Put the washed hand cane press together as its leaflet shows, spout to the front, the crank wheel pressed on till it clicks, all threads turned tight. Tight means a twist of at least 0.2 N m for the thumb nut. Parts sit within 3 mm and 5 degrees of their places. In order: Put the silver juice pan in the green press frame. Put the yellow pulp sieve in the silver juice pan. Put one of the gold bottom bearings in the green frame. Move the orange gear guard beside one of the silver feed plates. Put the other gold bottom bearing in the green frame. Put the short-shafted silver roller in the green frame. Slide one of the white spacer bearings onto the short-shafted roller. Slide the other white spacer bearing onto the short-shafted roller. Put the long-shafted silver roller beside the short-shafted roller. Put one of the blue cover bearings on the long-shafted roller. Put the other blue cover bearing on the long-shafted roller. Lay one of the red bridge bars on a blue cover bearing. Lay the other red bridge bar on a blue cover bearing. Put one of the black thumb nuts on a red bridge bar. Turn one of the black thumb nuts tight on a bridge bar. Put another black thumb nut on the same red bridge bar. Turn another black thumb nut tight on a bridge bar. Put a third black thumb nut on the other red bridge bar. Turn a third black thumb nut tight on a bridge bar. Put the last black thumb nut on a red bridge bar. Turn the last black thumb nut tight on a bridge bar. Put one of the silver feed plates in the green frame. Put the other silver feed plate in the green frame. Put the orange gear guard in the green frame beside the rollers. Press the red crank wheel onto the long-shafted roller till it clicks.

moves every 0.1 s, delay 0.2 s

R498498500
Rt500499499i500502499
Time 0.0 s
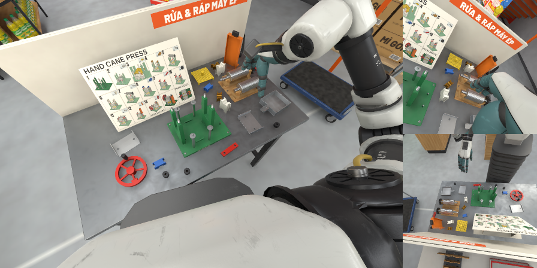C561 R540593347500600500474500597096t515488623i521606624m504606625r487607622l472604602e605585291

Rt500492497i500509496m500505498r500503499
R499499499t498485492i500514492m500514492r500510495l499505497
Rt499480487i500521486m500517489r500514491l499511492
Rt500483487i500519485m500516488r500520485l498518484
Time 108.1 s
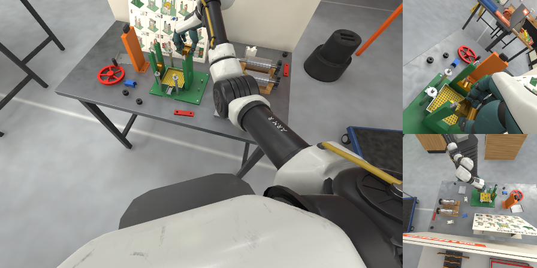C563 R487610396497600501402497521021t515529624i520565625m504565625r487564622l472563609e523585319

R500511499501500499500t499518494
R500514499
R499517498t499517495i500490497
R499518498500500500500t499516495r501497499
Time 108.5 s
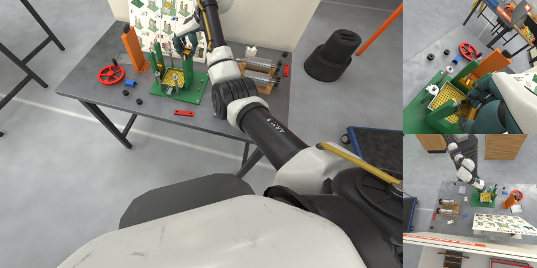C563 R487614396499600501402499522021t515529624i521565625m504565625r487564621l472563609e522587318

R499517499i500491497
R500517499
R500516498m500497499
R499515498
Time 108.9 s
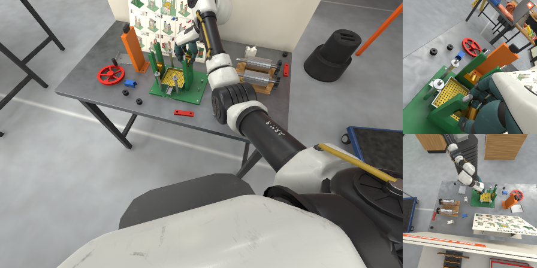C563 R487622396499600501402499522021t515529624i521565625m504565625r488564621l472563609e522589317

R499511499t499517495
R499508499t499513496i500493498r500498499
R499504498t500505499i500497500m500499500r500499500
Rt500499500i500501500m500501500r500501500l500501500
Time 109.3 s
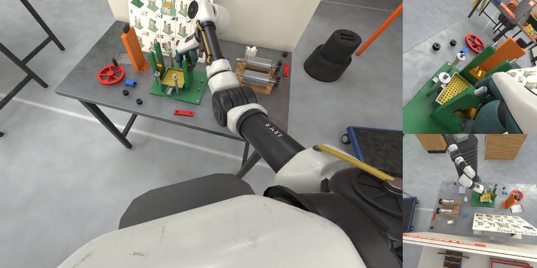C563 R487630396499600501402499522021t515529624i521565625m504565625r488564621l472563609e523591316

Rt500497500i500503500m500503500r500503500l500504500
Rt500495500i500505500m500505500r500505500l500506500
Rt500492500i500508500m500507500r500509500l500511500
Rt500494500i500505500r500507500l500510500
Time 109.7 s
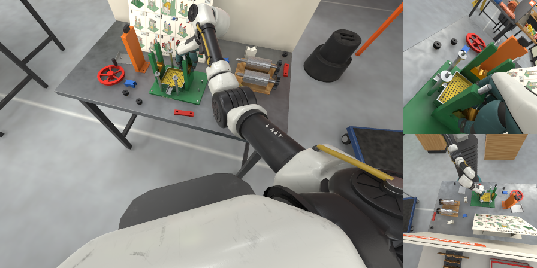C563 R487631396499600501402499522024t515527624i521567625m504566625r488565622l472564609e523591316

hold
hold
hold
hold
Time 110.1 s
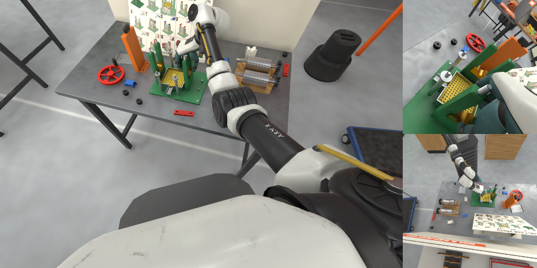C563 R487631396499600501402499522038t515520624i521573625m504573625r488574622l472575609e523591316

hold
R500485499
R500471499
R499462499
R499461498
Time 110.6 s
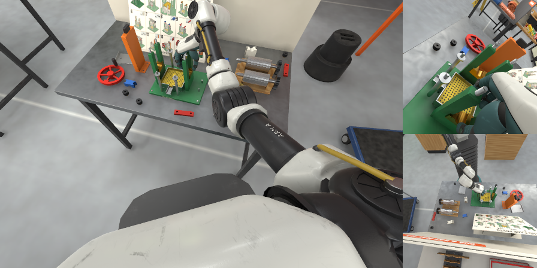C563 R487627396499600501402499522038t515520624i521573625m504573625r488574622l472576609e523591316

R499459499
R500459499t500494500i500506500m500506500r500506500l500506500
R505462499500503500500t500483500i500518500m500518500r500516500l500516499
R512467499500508500500t500482500i500518500m500518500r500517500l500516498
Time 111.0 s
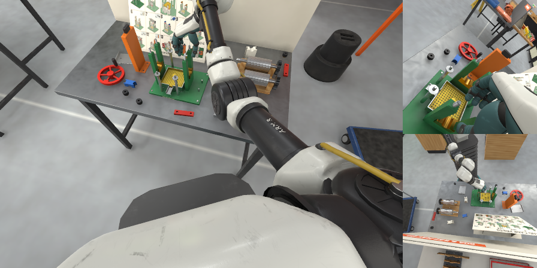C563 R487611396499600502402499522038t515520624i521573625m504573625r488574622l472576609e522586318

R523479499499514500500r500513500
R533492500499519500500l501503499
R542503501500524500500l500503499
R545510501500527500500
